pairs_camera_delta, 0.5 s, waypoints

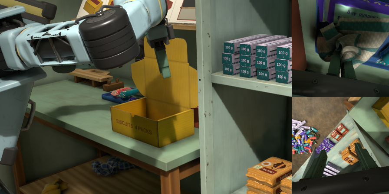R 49 -70 1140, 23 94 26, -9 -24 97, 60. L 36 -27 1860, 32 82 48, -69 -15 71, 5. Base. Camera 521, -6 -96 -26

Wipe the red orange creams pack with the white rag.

R: position x=+0 y=+0 z=+1 | L: position x=-22 y=+2 z=+25 rotation rx=-0.3 ry=-0.1 rz=+0.4 grip=-2
